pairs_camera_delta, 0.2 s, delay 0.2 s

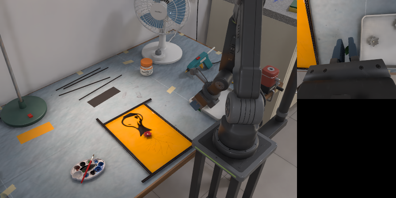R 188 20 1219, -37 46 81, 65 -49 58, 13. Camera 861, 0 -77 -64

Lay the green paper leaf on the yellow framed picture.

position x=-95 y=+9 z=-19 rotation rx=-0.1 ry=-4.9 rz=-3.5 grip=-1
